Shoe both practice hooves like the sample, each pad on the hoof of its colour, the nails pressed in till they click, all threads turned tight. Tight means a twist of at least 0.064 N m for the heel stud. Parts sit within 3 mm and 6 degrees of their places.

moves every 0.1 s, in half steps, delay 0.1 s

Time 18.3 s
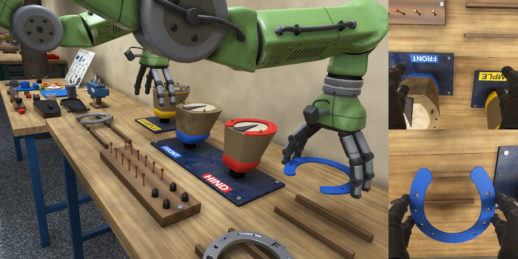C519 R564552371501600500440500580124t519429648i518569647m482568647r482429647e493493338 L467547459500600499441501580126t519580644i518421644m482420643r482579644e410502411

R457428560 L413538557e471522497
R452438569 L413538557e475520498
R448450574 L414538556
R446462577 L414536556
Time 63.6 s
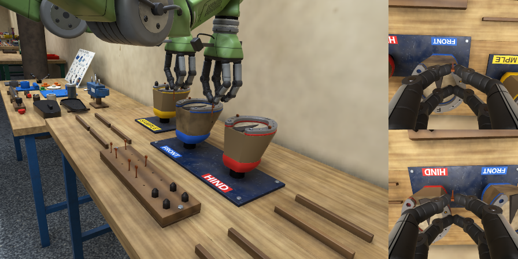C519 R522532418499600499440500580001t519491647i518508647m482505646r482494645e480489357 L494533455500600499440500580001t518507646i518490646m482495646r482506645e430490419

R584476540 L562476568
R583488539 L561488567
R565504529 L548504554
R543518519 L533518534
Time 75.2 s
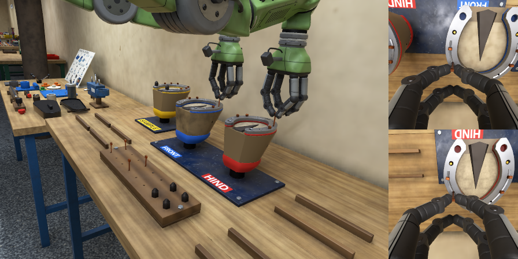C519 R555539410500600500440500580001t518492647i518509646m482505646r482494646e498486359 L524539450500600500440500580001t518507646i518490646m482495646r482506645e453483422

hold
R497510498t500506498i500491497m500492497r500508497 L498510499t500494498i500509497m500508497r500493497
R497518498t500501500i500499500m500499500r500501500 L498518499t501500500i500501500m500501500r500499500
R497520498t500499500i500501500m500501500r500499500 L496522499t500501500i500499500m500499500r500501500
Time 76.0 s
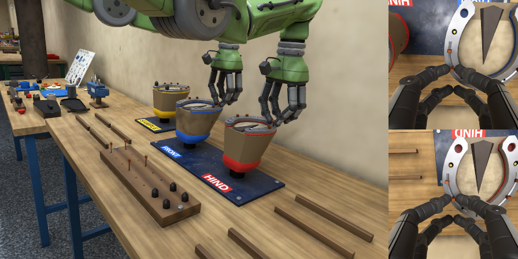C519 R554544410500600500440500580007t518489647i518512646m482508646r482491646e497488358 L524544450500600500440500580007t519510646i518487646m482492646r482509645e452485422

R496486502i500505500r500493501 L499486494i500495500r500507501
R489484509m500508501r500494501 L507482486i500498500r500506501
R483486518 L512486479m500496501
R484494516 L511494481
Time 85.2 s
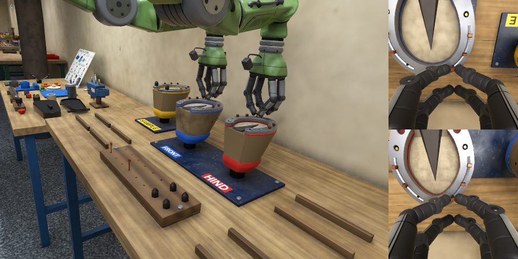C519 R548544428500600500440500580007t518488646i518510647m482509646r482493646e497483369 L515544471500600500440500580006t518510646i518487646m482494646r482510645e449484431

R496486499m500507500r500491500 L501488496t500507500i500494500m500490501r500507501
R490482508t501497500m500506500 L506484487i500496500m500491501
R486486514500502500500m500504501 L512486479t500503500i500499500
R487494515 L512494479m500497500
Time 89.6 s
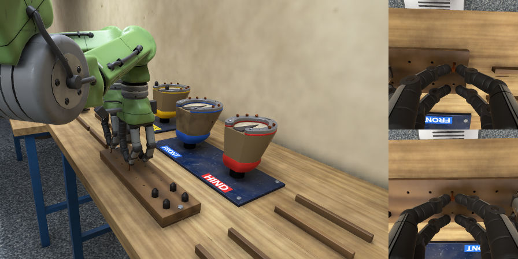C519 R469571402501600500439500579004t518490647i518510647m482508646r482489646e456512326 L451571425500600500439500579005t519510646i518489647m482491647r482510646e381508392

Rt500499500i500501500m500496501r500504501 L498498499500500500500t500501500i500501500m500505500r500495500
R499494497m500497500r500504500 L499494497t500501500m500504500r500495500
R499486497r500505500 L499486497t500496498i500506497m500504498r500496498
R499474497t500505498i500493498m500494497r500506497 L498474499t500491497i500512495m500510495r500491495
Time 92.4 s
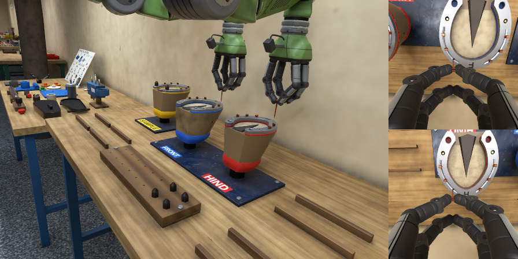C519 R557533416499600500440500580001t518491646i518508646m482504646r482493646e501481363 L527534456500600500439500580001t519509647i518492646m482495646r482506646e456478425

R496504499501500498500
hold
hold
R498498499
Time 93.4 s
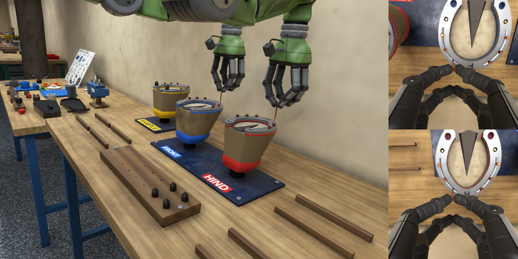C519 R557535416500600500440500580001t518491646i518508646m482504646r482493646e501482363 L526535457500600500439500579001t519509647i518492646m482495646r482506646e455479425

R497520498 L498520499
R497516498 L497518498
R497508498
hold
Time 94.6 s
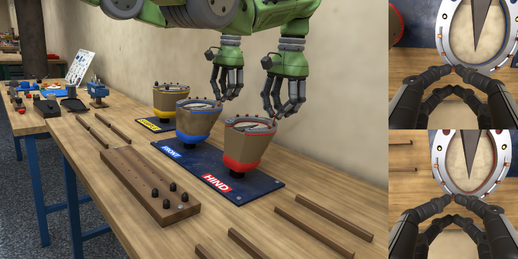C519 R556542416500600500440500580004t518490647i518510647m482506647r482492646e500485363 L526543456500600500439500580004t519510647i518490647m482494646r482507646e455481425

R497504498t500498500i500502500m500502500r500498500 L497504498t500502499i500498499m500498499r500502499
R497494498t500494500i500506500m500507500r500494500 L497494498t500506500i500494500m500493500r500506500
R494486501t500492500i500508500m500512500r500491500 L498488496t500508501i500492501m500489501r500510501
R489484509500502500500t500495500r500492500 L506484487i500494500
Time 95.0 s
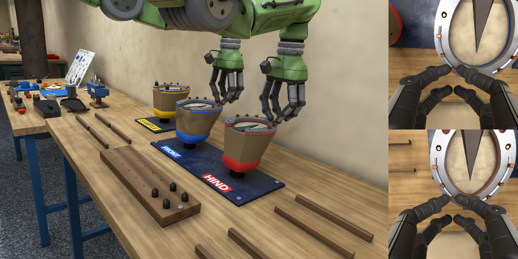C519 R556543416500600500440500580012t518485647i518513647m482510647r482488646e500485363 L526544456500600500439500579012t519514646i518486647m482489646r482511646e455481425

R483486518 L513486477500502500500
R486492517500502500500 L513492480r500503500
R491502511500502500500 L506504487i500499500
R493516503t500499500r500499500 L502516494
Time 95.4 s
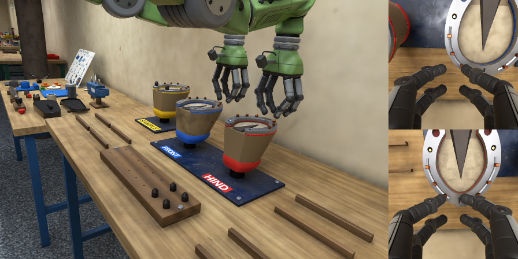C519 R554541419500600500441500581021t518482647i518518647m482519647r482482646e499484365 L529542453500600500440500580021t519519647i518482646m482482647r482518646e457479424

R496524499 L499522497
R497530498 L497530498
R497532498 L497534498
R497516498 L499516497t499500501
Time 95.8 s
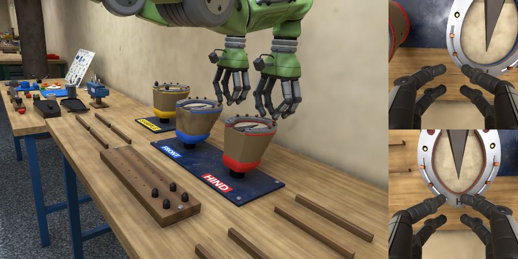C519 R554543420501600500441501581021t518482645i518519647m482519647r482481647e500483365 L529543453500600501440500580021t519519646i518481646m482482647r482519646e458478424

R496496499 L501494496
R497478498t501498502 L497480493
R495464489 L491466484501500496500
R483452457 L474462453
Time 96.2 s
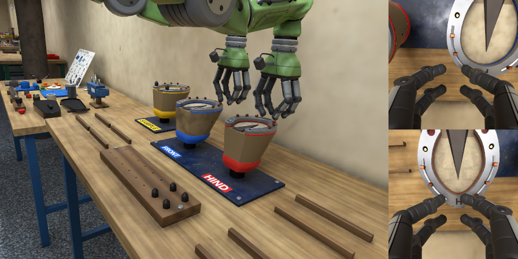C519 R554541420500600499441500581022t518480647i518519647m482519647r482481647e499484364 L530542453500600500440500580022t518519647i518481646m482482647r482519646e456480423

R472454423t500501500 L457466421502500497500
R468478401 L451482404
R469508395 L453500401501500498500e455544453
R473534397499498502500 L457518406
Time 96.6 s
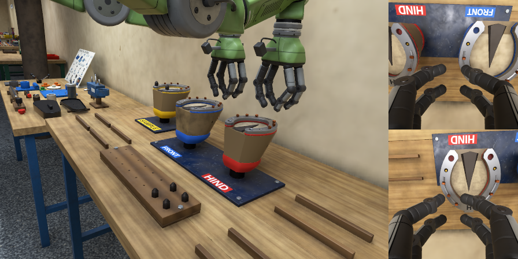C519 R549534404501600501441500581022t519481647i518519647m482519647r482481647e491491352 L521536437503600502440500580022t518519647i518481646m482482647r482519646e445488413

R476544402 L459526410500500500500
R476550407 L460532413501500498500
R471552406 L456536411
R470550405 L455538412501500498500
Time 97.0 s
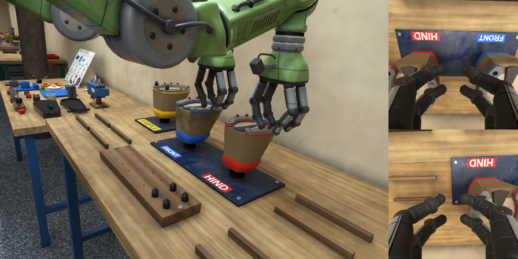C519 R544544384500600501440499580022t518481647i518519647m482519647r482481647e481500338 L513542418504600503440500580022t518519647i518481646m482482647r482519646e434496404

R471548406 L457540413
R474542417 L458546416501500498500
R477534429497498501500 L461550418
R484522448 L465556423501500498500
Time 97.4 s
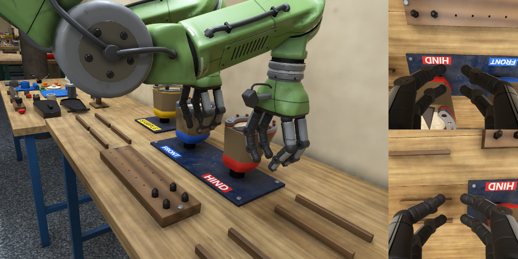C519 R539553365500600501440499580022t518481647i518519647m482519647r482481647e471505328 L505551399506600505440500580022t518519647i518481646m482482647r482519646e424501398

R491512467 L464562428499500497500
R496504485 L469570436499500497500
L472574445499500497500
L482562466502500497500
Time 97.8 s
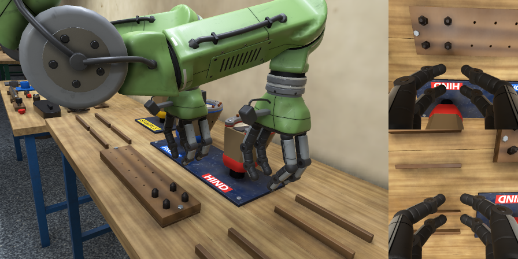C519 R537556359500600500440500580022t518481647i518519647m482519647r482481647e468506326 L498565385507600506440500580022t518519647i518481646m482482647r482519646e418506395

L490544486
R497500501 L497528498499500497500
L497518501499500497500
hold
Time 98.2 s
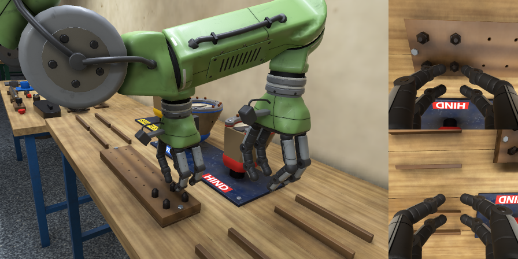C519 R537556359500600500440500580022t518481647i518519647m482519647r482481647e468506326 L497574382508599506440500580022t518519647i518481646m482481647r482519646e416507394

hold
hold
hold
R497498501 L498502503t501497500i500502500m500503500r500498500
L498504503501502498500t501494500i500505500m500505500r500496500
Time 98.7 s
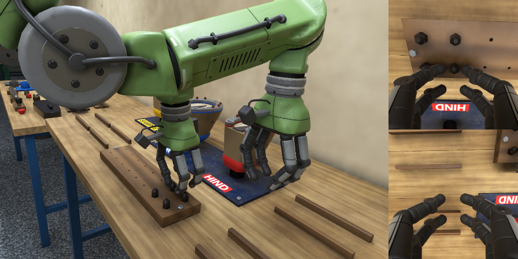C519 R537556359500600500440500580022t518481647i518519647m482519647r482481647e468506326 L497574382509599507440500580021t518518647i518481646m482482647r482519646e416507394

Lm500505500r500496500
Lt500495500i500505500m500505500r500496500
Lt500498499i500501499m500502499r500499499
Lt500488495i500516494m500516493r500484494
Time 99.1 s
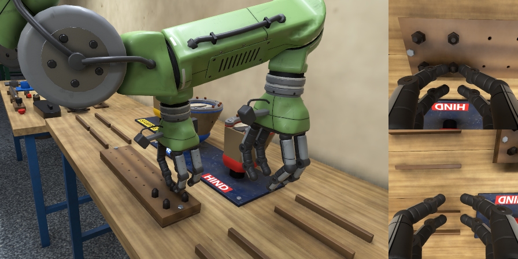C519 R537556359500600500440500580022t518481647i518519647m482519647r482481647e468506326 L497574382509599507441500580012t519514647i518486647m482487647r482514646e416507394

Lt500481490i500526486m500526486r500474487
Lt500476487i500533481m500531481r500469482
L497496501t500477488i500531482m500524485r500476485
R494498501 L497488501t500479490i500530484m500522487r500477487
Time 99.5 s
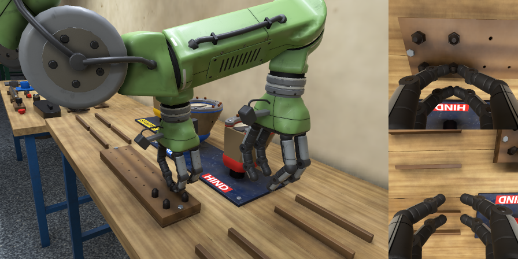C519 R537556359500600500440500580022t518481647i518519647m482519647r482481647e468506326 L497575382509599507441500580007t519511645i518488645m482496643r482506643e416507394

R484498506501500498500 L497474501t500480490i500529484m500521488r500479488
R468498512502500497500 L498462506500494500500t500483492i500525488m500517491r500483491
R445500521503500495500 L499444526500464500500t500490495i500516493m500509496r500491496
R429506527 L498434549500428500500t500493498i500510496m500503499r500497499
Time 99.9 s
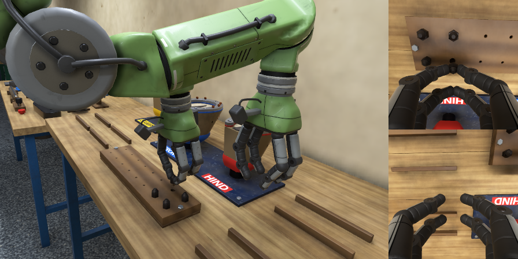C519 R531556361502600501440500580022t518481647i518519647m482519647r482481647e463507324 L497567384509599508432500574007t519511646i518488646m482496643r482506643e416506395

R424514531502500497500 L495432564500404500500i500512495m500504498r500496498
R423520533502500497500 L495436572500394500500t499490496i500514494m500507497r500493497
R426526532504500498500 L497442573499390502500m500508496r500492496
R428532529504500498500 L497444573499388502500t500489495e526470515
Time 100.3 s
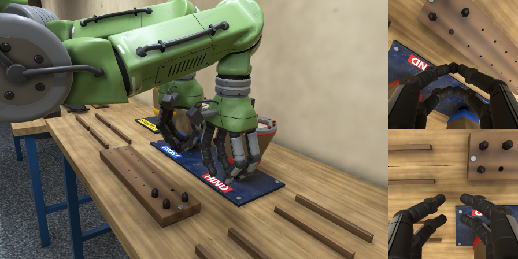C519 R515560368504600503440501580022t518481647i518519647m482519647r482481647e453509319 L496553399501599511400500509008t518512646i518488646m482495643r482507644e419500397

R433542525505500496500e468502464 L496448570500388500500e516488508
R441548520 L498450568502388501500i500515493m500509496r500491496
R461544515504500498500 L500452565501388503500m500508496
R481538507505500496500 L501456566500388500500i500514494r500492497
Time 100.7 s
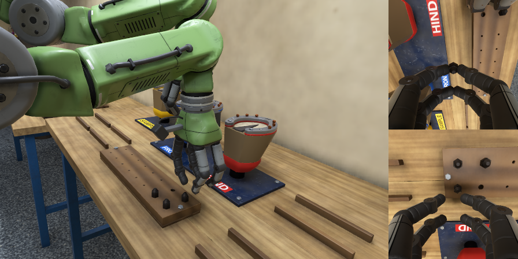C519 R504569372507600505440500580022t518481647i518519647m482519647r482481647e448510312 L496543413492599508425500434008t519512646i518488646m482495643r482507643e425493402

R493528503 L503462567500388500500m500507497
R497516501502500497500 L506466567502388501500
R498506499502500497500 L511476570502388501500t500490496r500493497
L512490568500388500500i500513495m500507497
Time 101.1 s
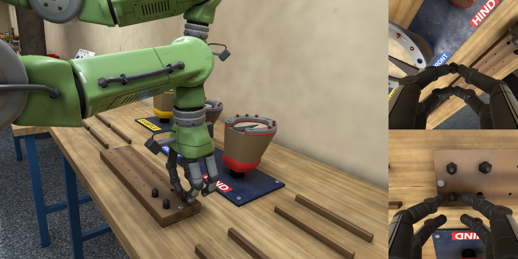C519 R503574373509599507440500580022t518481647i518519647m482519647r482481647e447510311 L497536428488599500497499400008t519512646i518488646m482495644r482507644e430483408

L513506552501388498500t500491496i500512495m500506497r500494497
L512520532503392499500
L510524514503414499500t500492497i500511496m500505498r500495498
L506518502501440498500
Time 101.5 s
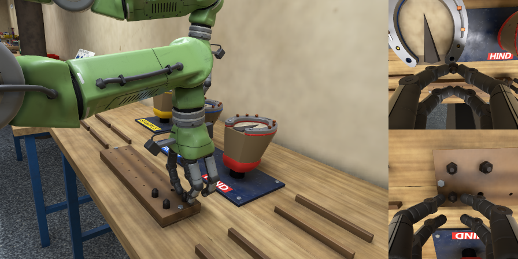C519 R503574373509599507440500580022t518481647i518519647m482519647r482481647e447510310 L500540436491599492566500425008t519512646i518488646m482495644r482507644e433479413

L499510497501468498500
Lt500493497i500509497m500502499r500497499
L498498499t500496498i500505498m500498500r500502500
Lt500497499i500504499m500497501r500503501
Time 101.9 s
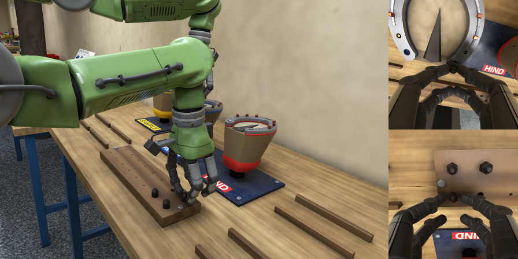C519 R503574373509599507440500580022t518481647i518519647m482519647r482481647e447510310 L500541435493599492576500435009t519512646i518487646m482494644r482508644e433479413

Rt500504500i500497500m500497500r500503500
R500504500t500506500i500495500m500495500r500505500 L499502497t500496498i500506498m500501500r500499500
R500506500t500506500i500495500m500495500 L501504496t500495498i500507497
R497504501i500495500m500495500r500505500 L499504497m500503499r500497499
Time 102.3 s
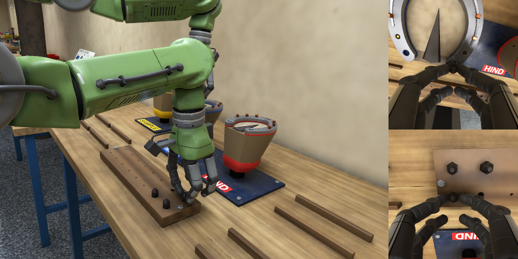C519 R504574373509599507440500580013t519486647i518515647m482515647r482485647e447510311 L501541435493599492576500435009t519512646i518487646m482493644r482509645e433479413

Rt500508497i500489496m500489496r500511496 L498506499t500495498i500508497
Rt500516492i500478490m500479490r500521490 L498508499
R498502499t500519491i500476487m500478488r500522488 L497508501500504500500
Rt500514494i500481491m500488494r500512494 L494504501500528500500
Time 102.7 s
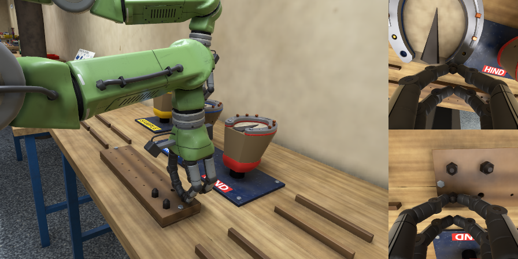C519 R503574373509599507440500580008t518489646i518512646m482505643r482494643e447510311 L501543435493599492575500434009t519512646i518487646m482494644r482508644e433479413

Rt500512494i500483492m500490495r500510495 L492504504500556500500t500494498i500510497m500504499r500496499
R498496499t500510496i500487494m500494497r500506498e502500501 L492504509499586502500t500492498i500512496m500506498r500494498e504520501
R498488499t500505498i500492497m500499500r500500501 L491502513499606502500t500491497i500514495m500507497r500493497e506524499
R500474500t500504499i500494498m500501501r500499501e500500500 L494502516500614500500r500493497e504526498
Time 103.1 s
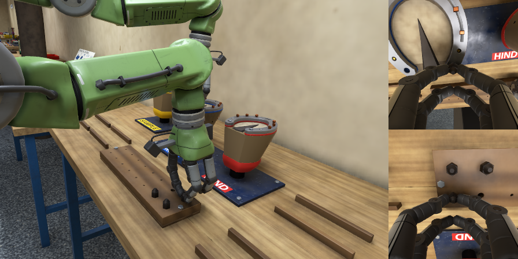C519 R503574373509599507440500580008t518488646i518513646m482506643r482494644e447511311 L500543437489599497529500404008t519511646i518487646m482495644r482507644e434483413

R501462503500496500500r500499500e504492505 L497504515500618500500t500493497i500512496m500505498r500495498e501526496
R508452513500474500500i500495498m500501500r500499500 L502502516500618500500t500495498i500508497m500502499r500498499e501526496
R513446521499446502500t500504498i500496498m500501500r500499500 L504502515500618500500t500496498i500506498m500499500r500501500e498528496
R517444526499418502500 L508502513502618501500t500497499i500505499m500498501r500502501e496528495
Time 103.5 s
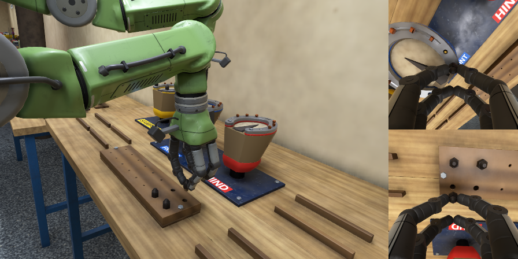C519 R505564375508599508426500567010t518488647i518513646m482508644r482492644e449509313 L500543441491599505448500415009t519512647i518487646m482494644r482508644e433488412

R516446530500400500500t500504498i500494498 L511502509502618501500i500504499m500498501e496528495
R518450531500390500500t500506498i500491497m500497499r500503499 L513502506500616500500t500494498i500507497m500502499r500498499e495530497
R519452529500388500500t500510496i500486494m500492496r500508496 L512502503500618500500i500508497r500497499
R521452526500388500500t500512495i500483493m500489495r500511495 L514502500500618500500t500495498i500507497r500498499
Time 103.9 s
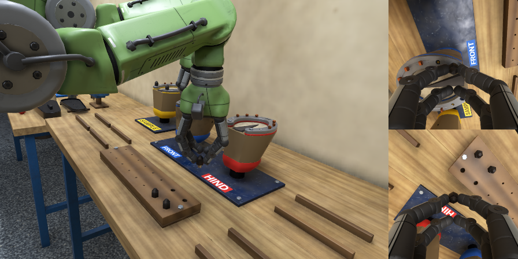C519 R509554382499599511400500497009t518488646i518513646m482506644r482493644e456504321 L503543443498599510402500482009t519512647i518487646m482494644r482508645e432494412

R520454523500388500500i500482492m500489495r500510495 L514502497500616500500
R523456520500388500500t500512495i500483493m500491496r500509496 L514502493501616498500m500501500
R525456519500388500500t500511496i500485494m500492497r500508497 L512502489501618498500t500494498i500508497m500502499r500498499
R528458519500388500500t500510496i500486495m500494498r500507498 L509502487501618498500t500493497i500510496m500504498r500496498
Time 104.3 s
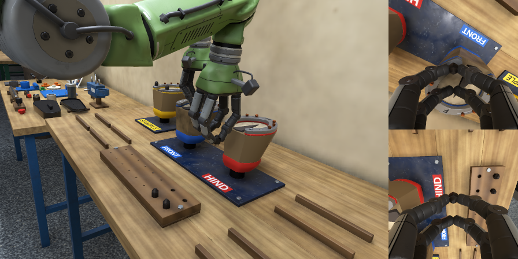C519 R514544386491599507433499425008t518489646i518513646m482506643r482494643e465497329 L506543442507599508421500562009t519512646i518487646m482494644r482508644e431497411

R533460520503388499500t500509496i500487495m500495498r500505498 L507502486500618500500t500492497i500511496m500505498r500495498
R537464520503386499500t500507497i500490496m500497499r500503499 L504502483500618500500m500506498r500495498
R541470518500388500500t500505498i500492497m500499500r500500499 L501500481500616500500t500490496i500514494m500507497r500493497
R546478521500388500500t500504499i500494498m500501501r500498501 L498500482501616498500e504510505
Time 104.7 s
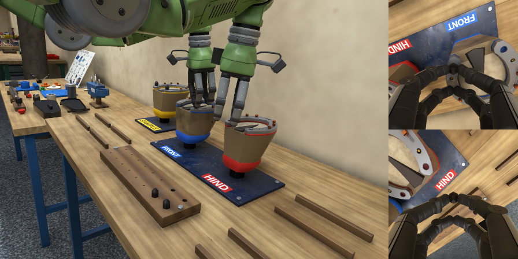C519 R522537391488599499509500400009t518489647i518513646m482506644r482493644e474486338 L508543439511599500493500600008t519512646i518488646m482495644r482507644e431499412

R550488522501388498500t500503499i500495499m500503501r500498501 L495502482501618498500t500491496i500513495m500506497e507510504
R545506518501388498500t500503499i500497499m500503501r500497501 L492500483500616500500t500491497i500512496m500505498r500494498e508506506
R540520512501392498500t500503499m500503501 L488500485500616500500t500492497r500495498e510502507
R526524505501414498500t500502499i500497499m500503501r500497501 L486502488500616500500
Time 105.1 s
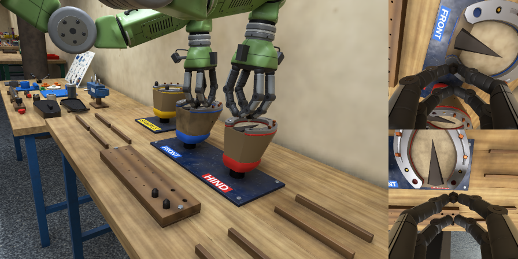C519 R532538394492599491578500437010t518488647i518514647m482509645r482490645e481479346 L507543435508599492571500571008t519512646i518487646m482495644r482507644e432500413

R512518501501444498500i500497499 L483500489500616500500t499493498i500510496m500503499r500496499
R501510498500472500500i500498499 L483500493500616500500t499495498i500509496m500502499r500498499
Ri500496499 L483502496500608500500t500495498i500507497m500501500r500499500
R497500498501498498500t500504498i500494498m500498499r500502499 L489500498500568500500t500496499i500505498m500499500r500501500
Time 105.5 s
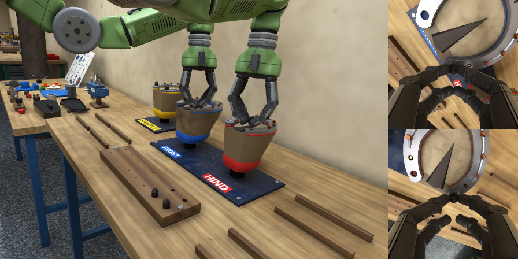C519 R534540395495599489592500460010t518488647i518514647m482511646r482489646e482479347 L504543434500599489600500496009t518512646i518487646m482494644r482508645e434500414

Rm500497499r500503499 L494500498500526500500t500497499m500498500r500502500
Ri500494498 Lt500498499
Rt500504499 Li500505498
Lm500501500r500499500
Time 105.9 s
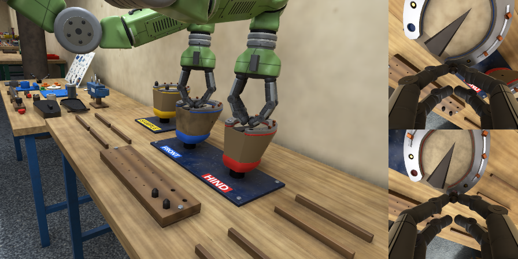C519 R533541395496599490592500461010t518488647i518514647m482508645r482491645e481479346 L503543434499599489599500485010t519512646i518487646m482493644r482510645e434500414

R501502498 L498500499499500502500t500499500i500502500m500501500r500499500
R502504497 L498498499t500500501i500499500m500499500r500501500
R501506498499500502500 Lt500501500i500498500
R498506499 L498498499500496500500t500502500i500498500m500497500r500503500
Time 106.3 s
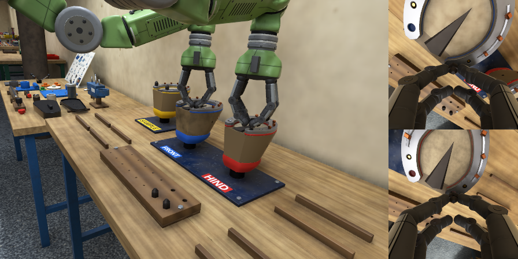C519 R534542394495599489592500461010t518488647i518514647m482508645r482491645e482480346 L503543434498599489599500484012t519513647i518485646m482493644r482510645e435500414

R498506499t500503499i500495498m500501500r500499500 L501496498500472500500t500503499i500497500m500497500r500503500
R497506498501506498500i500496499m500502501r500498501 L506494499500444500500t500505500i500495500m500493501r500506501
R493504500501528498500t500502499i500497499 L509494501500414500500i500497500m500492501r500506501
R491504503500556500500m500502501r500498501 L512496503500394500500m500493501r500505501
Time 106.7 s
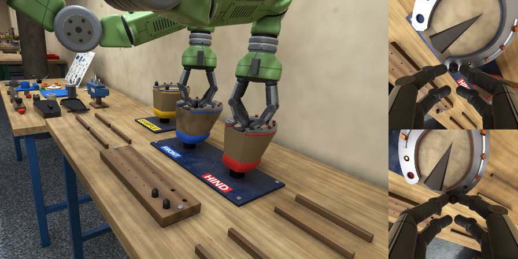C519 R534542395495599490588500453010t518488647i518513647m482509646r482490645e482481346 L505542434502599488598501522020t519518647i518481646m482487645r482515645e434499414

R490504508499584502500 L513498506500386500500m500495501r500504501
R489502509500604500500i500497499 L513500509500386500500m500497501
R489500512500612500500t500503499i500495498m500499499r500501499 L509500511502386501500
R491500513500614500500t500505499i500494498m500497499r500503499 L506498513502386501500
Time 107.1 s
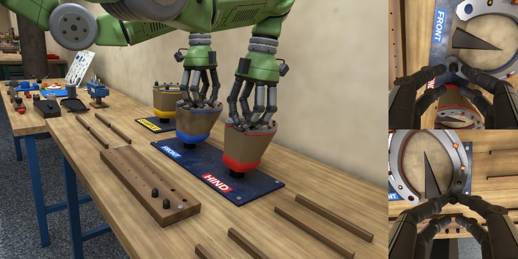C519 R532543397490599496538500408010t518488647i518514646m482510646r482489646e482485346 L508542436509599494549501587021t519519647i518481646m482482646r482518646e432498413

R496500514500614500500t500506498i500492497m500496498r500504498 L501498513500386500500
R498500513500614500500t500506498i500491497m500495498r500505498 L497498515501384498500
R501500513500614500500t500505498i499493498m500498499r500502499 L494498516501384498500
R504500512500614500500t500504498i499494498m500501500r500499500 L493500514500384500500
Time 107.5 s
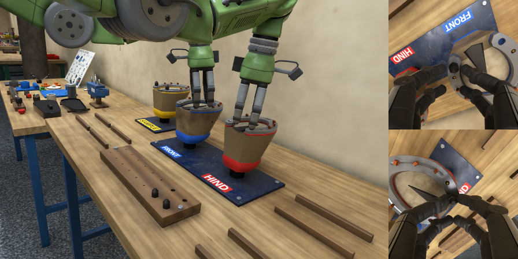C519 R532543400490599504458500409009t518488647i518513646m482507644r482493644e482491345 L508542440511599503468500595021t519519647i518481646m482482646r482519646e430497412

R508500510500614500500t500503499i499496499m500502501r500498501e498520496 L489500512500384500500
R509500508502614501500i499496499m500503501r500497501 L486498510500386500500
R511500505500614500500t500504498i499495498m500501500r500499500 L486498507500384500500
R512500503500612500500i499494498 L485500504500384500500
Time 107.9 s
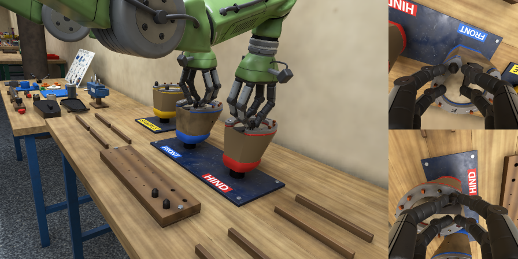C519 R534543402496599511405500470010t518487647i518513646m482509645r482490645e481495344 L505542442504599510408500539021t519519647i518481646m482482646r482519646e431493411

R514500500500614500500i499495498r500501500 L483498501500384500500
R514500497500614500500t501507498i499491497m500496499r500504499 L481498499501384503500
R512500493500614500500t501511496i499486494m500491496r500509496 L482498495499384502500
R510500492500614500500t500513495i499482493m500488495r500512495 L484500492500384500500
